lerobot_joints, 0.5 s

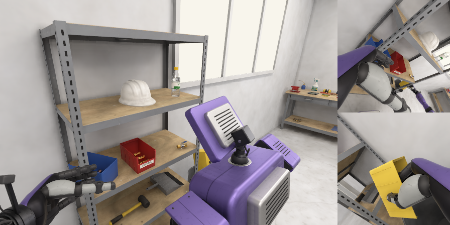R joints 38 59 -43 45 -15 82 146, 693 -653 619, -13 98 -17, 99 14 4, 0, tips 27 68 217, 36 95 220, 8 88 217, -22 87 212, -48 92 191. L joints 103 125 -62 119 -16 71 -138, 363 540 1252, -5 -98 -17, -97 0 25, 168, tips 26 19 216, 37 -183 218, 7 -183 219, -22 -184 213, -49 -181 180. Torso joints 258. Camera -217 701 1701, 71 -62 -33, -65 -76 1
{"right_j1.pos": 37.6, "right_j2.pos": 59.4, "right_j3.pos": -42.8, "right_j4.pos": 45.1, "right_j5.pos": -15.4, "right_j6.pos": 82.0, "right_j7.pos": 145.5, "right_grip.pos": 0, "right_thumb_x.pos": 27.4, "right_thumb_y.pos": 67.7, "right_thumb_z.pos": 216.6, "right_index_x.pos": 36.4, "right_index_y.pos": 95.2, "right_index_z.pos": 219.7, "right_middle_x.pos": 7.7, "right_middle_y.pos": 88.2, "right_middle_z.pos": 216.8, "right_ring_x.pos": -21.8, "right_ring_y.pos": 86.6, "right_ring_z.pos": 212.0, "right_little_x.pos": -48.1, "right_little_y.pos": 92.1, "right_little_z.pos": 190.9, "left_j1.pos": 102.9, "left_j2.pos": 124.9, "left_j3.pos": -61.6, "left_j4.pos": 118.7, "left_j5.pos": -15.9, "left_j6.pos": 71.3, "left_j7.pos": -137.7, "left_grip.pos": 100, "left_thumb_x.pos": 26.3, "left_thumb_y.pos": 18.6, "left_thumb_z.pos": 216.2, "left_index_x.pos": 36.8, "left_index_y.pos": -182.5, "left_index_z.pos": 218.3, "left_middle_x.pos": 7.0, "left_middle_y.pos": -183.1, "left_middle_z.pos": 219.2, "left_ring_x.pos": -21.9, "left_ring_y.pos": -184.0, "left_ring_z.pos": 212.8, "left_little_x.pos": -49.1, "left_little_y.pos": -180.9, "left_little_z.pos": 179.9, "t1.pos": 258.3}

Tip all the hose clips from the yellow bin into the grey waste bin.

{"right_j1.pos": 32.4, "right_j2.pos": 51.0, "right_j3.pos": -36.4, "right_j4.pos": 35.3, "right_j5.pos": -2.5, "right_j6.pos": 91.3, "right_j7.pos": 146.6, "right_grip.pos": 0, "right_thumb_x.pos": 26.6, "right_thumb_y.pos": 84.6, "right_thumb_z.pos": 210.6, "right_index_x.pos": 35.3, "right_index_y.pos": 76.8, "right_index_z.pos": 212.4, "right_middle_x.pos": 7.4, "right_middle_y.pos": 87.0, "right_middle_z.pos": 215.8, "right_ring_x.pos": -21.7, "right_ring_y.pos": 87.3, "right_ring_z.pos": 211.9, "right_little_x.pos": -48.2, "right_little_y.pos": 92.0, "right_little_z.pos": 190.9, "left_j1.pos": 102.9, "left_j2.pos": 125.0, "left_j3.pos": -61.8, "left_j4.pos": 118.7, "left_j5.pos": -15.9, "left_j6.pos": 71.3, "left_j7.pos": -137.8, "left_grip.pos": 100, "left_thumb_x.pos": 26.3, "left_thumb_y.pos": 18.5, "left_thumb_z.pos": 216.2, "left_index_x.pos": 36.9, "left_index_y.pos": -182.3, "left_index_z.pos": 218.3, "left_middle_x.pos": 7.0, "left_middle_y.pos": -182.9, "left_middle_z.pos": 219.3, "left_ring_x.pos": -21.9, "left_ring_y.pos": -184.0, "left_ring_z.pos": 212.7, "left_little_x.pos": -49.1, "left_little_y.pos": -180.8, "left_little_z.pos": 180.0, "t1.pos": 258.5}
